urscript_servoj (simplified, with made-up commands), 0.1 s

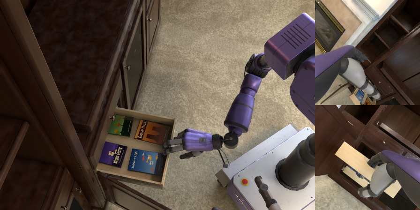R joints -12 25 -30 105 -73 -66 102, 566 -457 6, 54 -35 -76, 64 -42 65, 110, tips 26 13 218, 42 150 220, 11 150 219, -17 70 116, -37 69 105. L joints 35 22 -20 136 47 -63 88, 654 10 656, 2 -98 -17, -100 -2 5, 168, tips 26 18 216, 37 -182 218, 7 -183 219, -22 -184 213, -49 -181 180. Torso joints 301. Camera 1098 128 1872, -29 -42 -86, -84 54 1
right: servoj([-0.2156, 0.4418, -0.5238, 1.8332, -1.2727, -1.1486, 1.7838])
right: rq_move(87)
right: set_thumb([0.026, 0.013, 0.218])
right: set_index([0.042, 0.150, 0.220])
right: set_middle([0.011, 0.150, 0.219])
right: set_ring([-0.017, 0.070, 0.116])
right: set_little([-0.037, 0.069, 0.105])
left: servoj([0.6058, 0.3786, -0.3468, 2.3668, 0.8254, -1.1059, 1.5423])
left: rq_move(0)
left: set_thumb([0.026, 0.018, 0.216])
left: set_index([0.037, -0.182, 0.218])
left: set_middle([0.007, -0.183, 0.219])
left: set_ring([-0.022, -0.184, 0.213])
left: set_little([-0.049, -0.181, 0.180])
set_torso([0.301])

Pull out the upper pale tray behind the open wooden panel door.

right: servoj([-0.2340, 0.4297, -0.5393, 1.8424, -1.2965, -1.1596, 1.7810])
right: rq_move(90)
right: set_index([0.042, 0.147, 0.220])
right: set_ring([-0.017, 0.069, 0.115])
left: servoj([0.6059, 0.3782, -0.3471, 2.3676, 0.8232, -1.1070, 1.5436])
